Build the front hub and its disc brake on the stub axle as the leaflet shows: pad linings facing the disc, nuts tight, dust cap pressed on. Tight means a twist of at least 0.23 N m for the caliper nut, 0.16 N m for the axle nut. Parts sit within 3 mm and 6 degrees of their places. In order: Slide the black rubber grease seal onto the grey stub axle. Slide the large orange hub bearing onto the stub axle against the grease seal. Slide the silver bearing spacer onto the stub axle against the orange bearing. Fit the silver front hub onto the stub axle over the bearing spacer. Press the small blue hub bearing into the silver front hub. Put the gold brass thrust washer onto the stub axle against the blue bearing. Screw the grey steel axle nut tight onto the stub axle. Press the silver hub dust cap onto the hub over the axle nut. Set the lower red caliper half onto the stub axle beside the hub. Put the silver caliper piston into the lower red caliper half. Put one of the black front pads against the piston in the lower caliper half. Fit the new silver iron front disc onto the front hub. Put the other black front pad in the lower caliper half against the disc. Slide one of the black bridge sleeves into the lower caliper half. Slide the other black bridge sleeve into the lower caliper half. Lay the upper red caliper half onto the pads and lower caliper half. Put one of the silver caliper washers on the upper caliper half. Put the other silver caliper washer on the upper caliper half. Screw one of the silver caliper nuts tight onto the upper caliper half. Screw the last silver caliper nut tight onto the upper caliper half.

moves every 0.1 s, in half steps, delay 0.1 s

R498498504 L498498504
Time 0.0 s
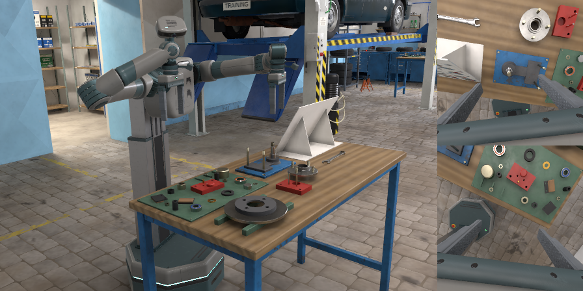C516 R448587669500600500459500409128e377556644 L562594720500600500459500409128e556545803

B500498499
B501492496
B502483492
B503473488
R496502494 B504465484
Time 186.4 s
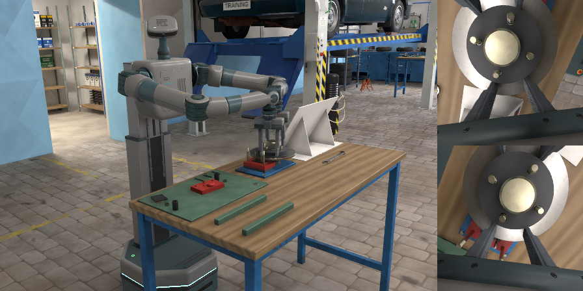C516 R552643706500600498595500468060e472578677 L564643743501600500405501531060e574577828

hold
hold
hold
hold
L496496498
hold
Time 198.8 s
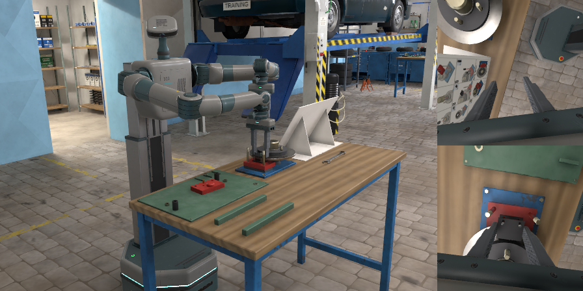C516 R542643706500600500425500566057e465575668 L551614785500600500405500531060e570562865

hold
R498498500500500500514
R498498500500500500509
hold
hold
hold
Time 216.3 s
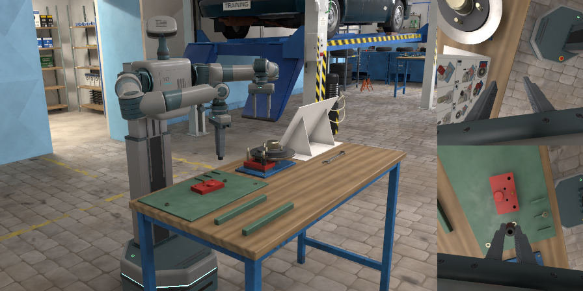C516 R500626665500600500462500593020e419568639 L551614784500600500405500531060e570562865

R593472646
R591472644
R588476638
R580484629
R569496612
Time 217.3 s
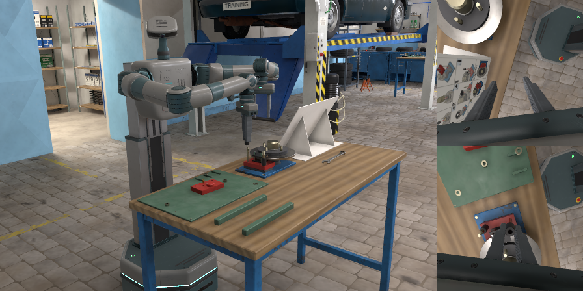C516 R527625706500600500462500593020e456567659 L551614784500600500405500531060e570562865

R500504502
hold
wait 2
R496500500
R498502500
R498506500
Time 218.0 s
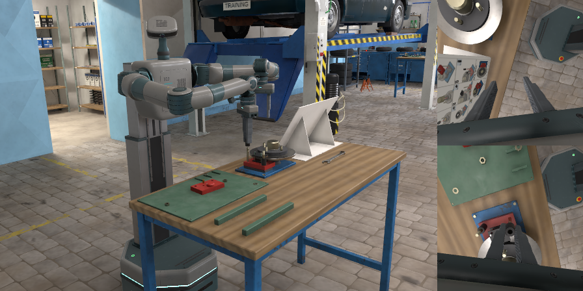C516 R527626706500600500462500592020e457568659 L551614784500600500405500531060e570562865

R498510500
R498512500
R498514500
R498514500
R496512500
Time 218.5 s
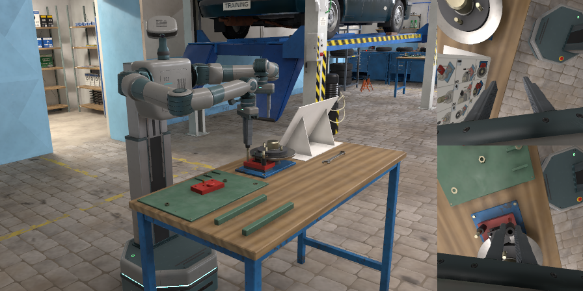C516 R527628706500600500462500592020e457570659 L551614784500600500405500531060e570562865

R496508500
hold
hold
hold
R498502500
R498528500
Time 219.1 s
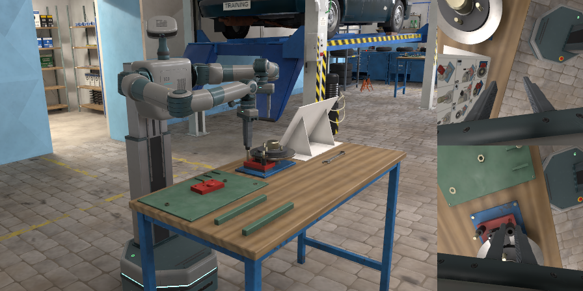C516 R527630706500600500462500592020e457571659 L551614784500600500405500531060e570562865

R498554500
R496566502
R496560500
R496546500
R498534500
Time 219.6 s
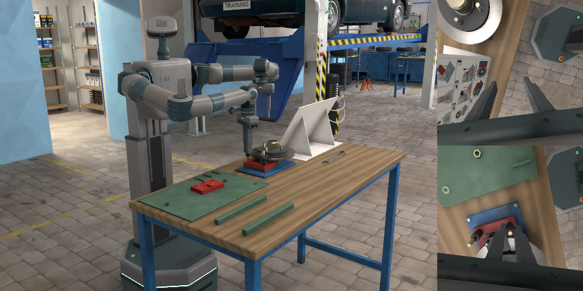C516 R527639706500600500462500592020e456576660 L551614784500600500405500531060e570562865

R498524500
R498516500
R496508500
hold
R496500500
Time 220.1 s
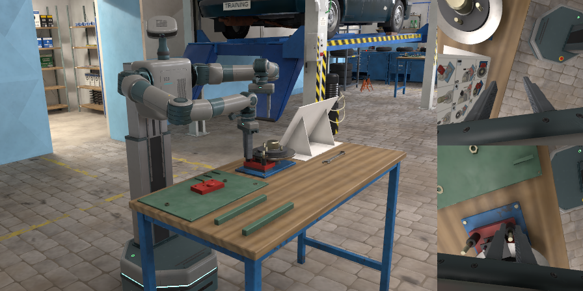C516 R527645706500600500462500593020e456579660 L551614784500600500405500531060e570562865

hold
hold
R498500500500500500515
R498500500500500500510
hold
hold
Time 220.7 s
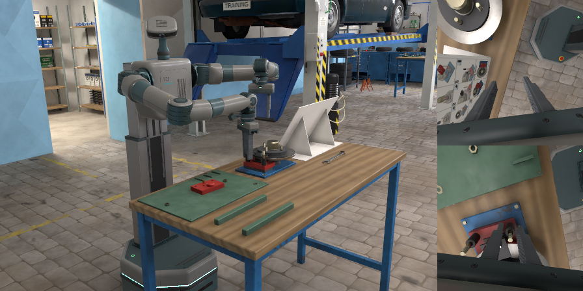C516 R527645706500600500462500592030e456579660 L551614784500600500405500531060e570562865

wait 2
R496478502
R496458500
R498428500
R494410496500502500500
R478404475500516500500
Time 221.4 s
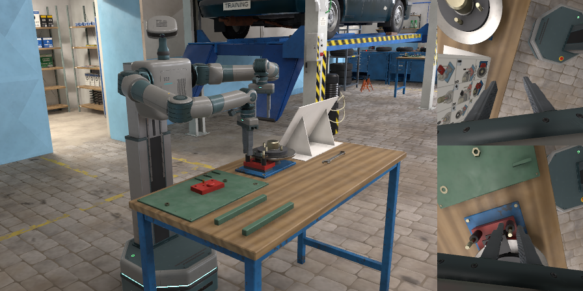C516 R527639706500600500462500592030e456577660 L551614784500600500405500531060e570562865

R455410445500532500500
R429434412500550500500
R413460388500562500540
R403494378500568502540
R401520376500570502540e378506436
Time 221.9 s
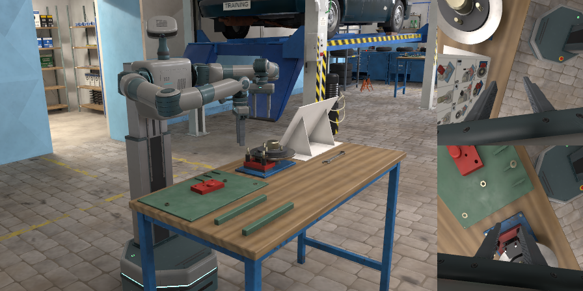C516 R517625693501600500488500599057e446569652 L551614784500600500405500531060e570562865

R401538378500570502540e375518444
R403546378500570500540
R403548378500570500518
R405548378500568500500
R411548386500564500500
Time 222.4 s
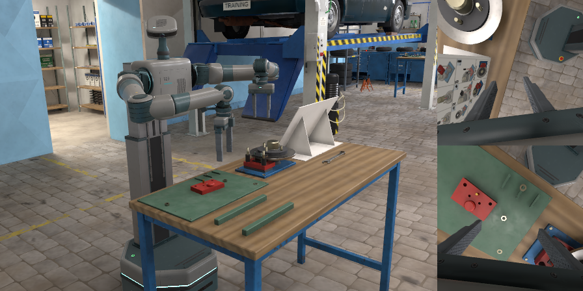C516 R499632669500600500535500594128e421572640 L551614784500600500405500531060e570562866

R418548399500558502500
R429546416500550502500
R442542428498544502500
R457540445498534500500
R468534462498526500500
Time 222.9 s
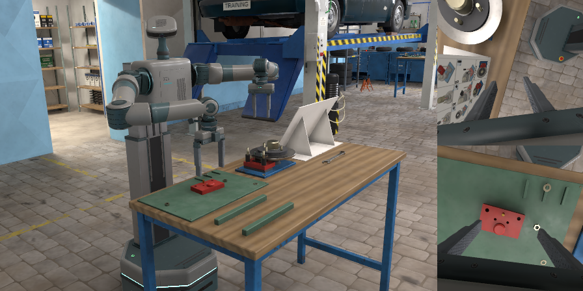C516 R484642650500600500567500574128e401576637 L551614784500600500405500531060e570562866

R481524479500516500500
hold
hold
hold
hold
R498522500
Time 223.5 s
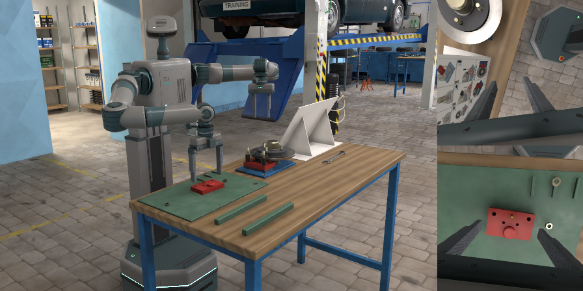C516 R482646646500600500574500568128e397578637 L551614784500600500405500531060e570562865

R500544500498502500500
R500556500
R500552500
R500538500
R498528502
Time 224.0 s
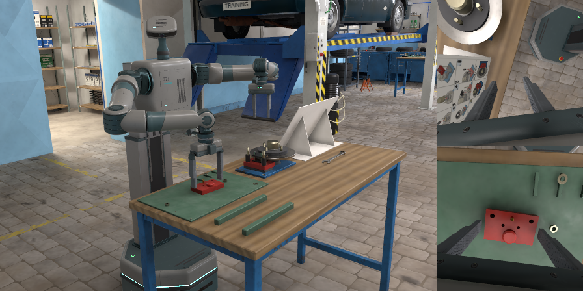C516 R482653646499600500574501567128e397581637 L551614784500600500405500531060e570562865

R498516502
hold
hold
R498498502500500500482
R498498502
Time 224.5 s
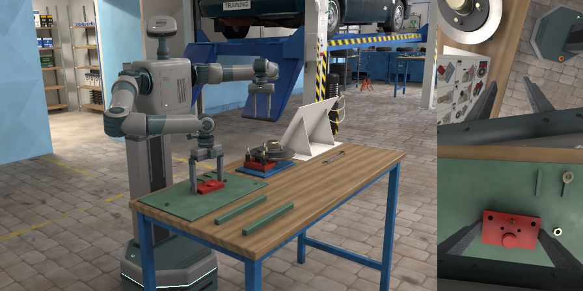C516 R482657646500600500574501567128e397583638 L551614784500600500405500531060e570562865

hold
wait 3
R498480500
R500458502e502478496
R502426502500496498500e506460492
R511404511500488498500
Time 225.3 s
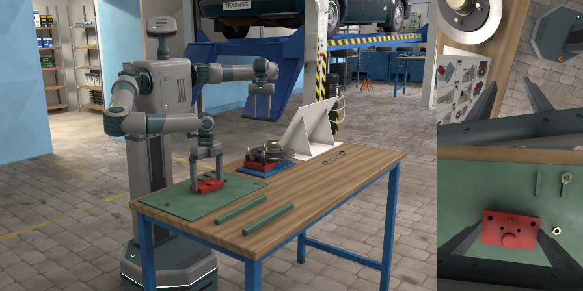C516 R482654646499600500574501567120e397583637 L551614784500600500405500531060e570562865

R536398538500464500500
R564402566500442500500
R591416592500422500500
R604428607500414500500
R609438613500410500500
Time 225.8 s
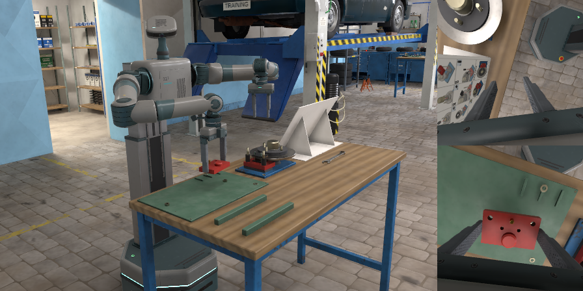C516 R492637656500600500550500587120e406574637 L550614784500600500405500531060e570562865

R611442615500410500500
R611444613500410498500
R611446615500410498500
R611452613500410498500
R609460613500412498500
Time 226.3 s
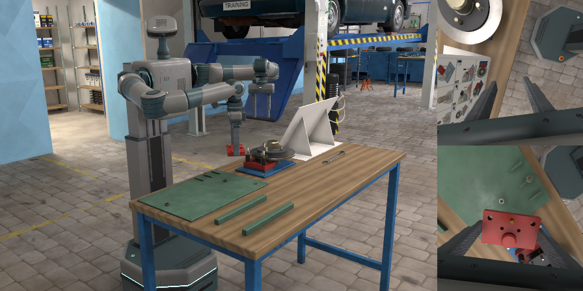C516 R514626678500600500490500599120e433569645 L551614784500600500405500531060e570562865

R604476609500418498500
R596492600500424498500
R583506587500434498500
R568514572500444498500
R547522551500454498500
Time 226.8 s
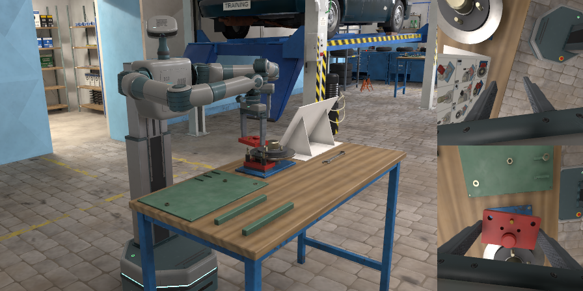C516 R534624698500600500440500580120e457565659 L551614784500600500405500531060e570562865

R528528532500464498500
R513522515
hold
R498502502500496500500
hold
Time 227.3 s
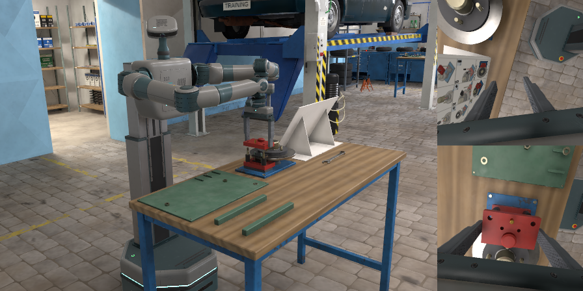C516 R540629703500600500426500567120e463567665 L551614784500600500405500531060e570562865

hold
hold
R496498500
R496502498
R496506498
R498510500
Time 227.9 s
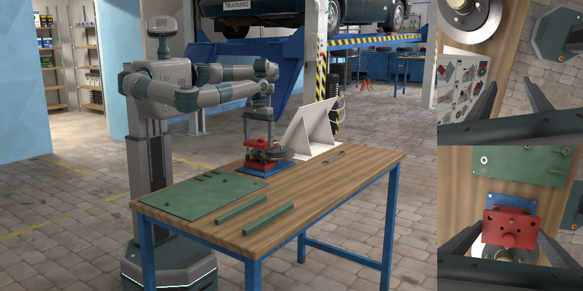C516 R540629703500600500425500567120e463568665 L551614784500600500405500531060e570562865

R498510500
R498510500
R496510500
R496510500
R496512500
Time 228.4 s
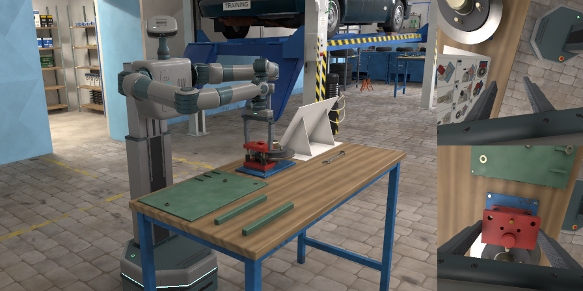C516 R540632703500600500425500567120e463569665 L551614784500600500405500531060e570562865

R498510502
R498512502
R498510502
R496512500
R496510500
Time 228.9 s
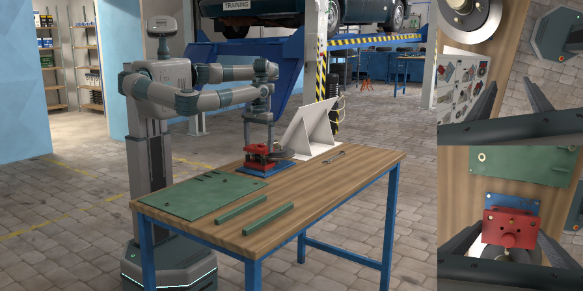C516 R540635703500600500425500567120e463571665 L551614784500600500405500531060e570562865

R496512500
R496512500
R496510500
R496510500
hold
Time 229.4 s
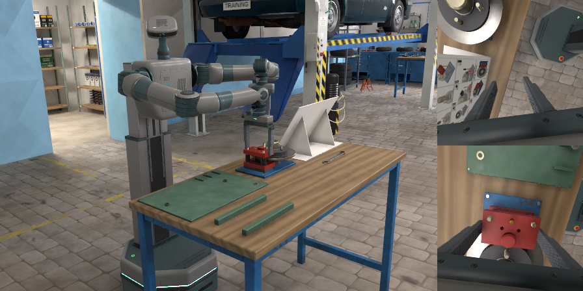C516 R540638703500600500425500567120e463573665 L551614784500600500405500531060e570562865

hold
hold
hold
R498496500500500500515
R498500500
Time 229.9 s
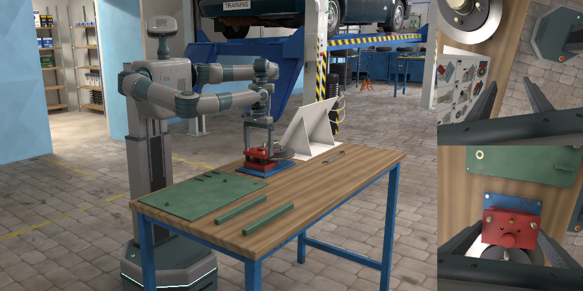C516 R540639703500600500425500567120e463574665 L551614784500600500405500531060e570562865

hold
hold
hold
hold
R496480502
R496458500
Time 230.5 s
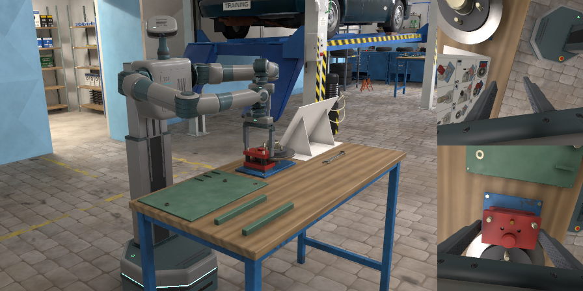C516 R540640703500600500425500567128e463574666 L551614784500600500405500531060e570562865

R496430496
R495414484
R487422445
R480440403500500500460
R472466364500500500460
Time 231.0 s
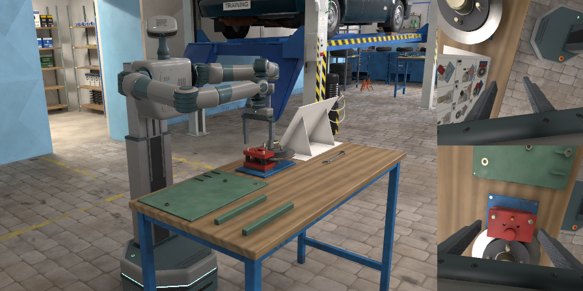C516 R539627699500600500425501567128e461566662 L551614785500600500405500531060e570562865

R471486346502500500460
R471512348500500500460
R475538358500500500460
R477564382498500500460
R480582405500500500478
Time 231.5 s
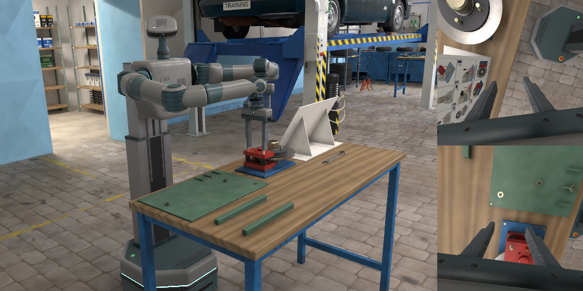C516 R534628671500600500425500567046e450566654 L551614784500600500405500531060e570562865

R484586429
R485582443
R490568459
R492554471
R495532484
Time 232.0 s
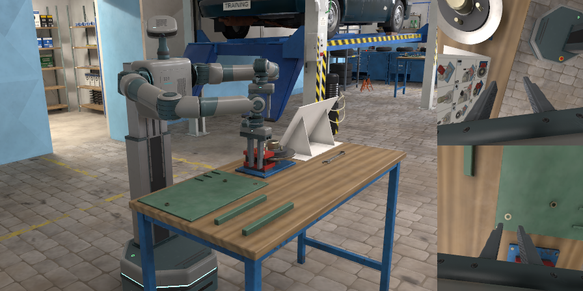C516 R532642658500600501425499566033e447573653 L551614784500600500405500531060e570562866

R494516492
hold
hold
hold
R498524500
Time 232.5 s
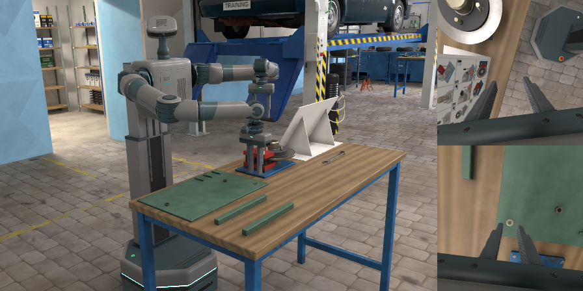C516 R532647656500600500425500566033e446575653 L551614784500600500405500531060e570562866

R498548500498502500500
R498560500
R498554500
R498540500
R498528500
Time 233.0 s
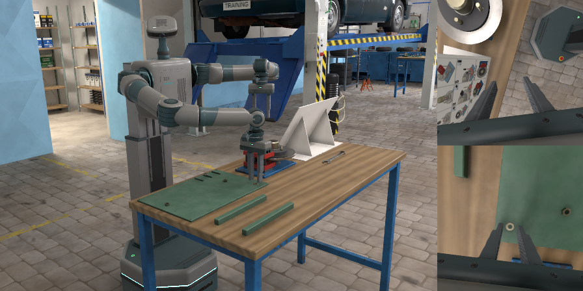C516 R532655656500600500426500567033e447579654 L551614784500600500405500531060e570562865

R496516500
hold
hold
R498500500500500500478
hold
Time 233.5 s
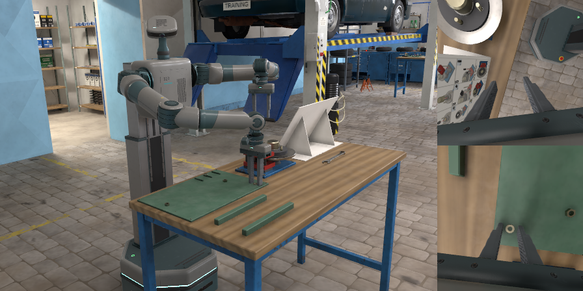C516 R532658656500600500426500567033e447581654 L551614784500600500405500531060e570562865

hold
hold
hold
hold
R496482500
R496460502
